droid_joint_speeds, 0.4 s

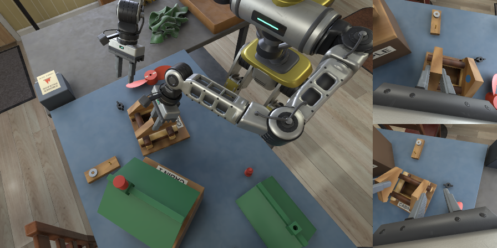R joints 83 69 -75 115 -104 73 32, 489 -277 185, 48 13 -87, 26 -97 0, 42. L joints 80 4 -80 83 -126 81 57, 524 -87 136, 46 -17 -87, -35 -94 0, 23. Torso joints 358. Base. Camera 673 261 771, -31 -37 -88, -72 69 -4

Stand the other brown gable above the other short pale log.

[0.00, 0.00, 0.00, 0.00, 0.00, 0.00, 0.00, 0.61, -0.07, 0.00, -0.05, -0.02, -0.06, -0.07, 0.01, 1.00, 0.000, 0.000, 0.000, 0.000]
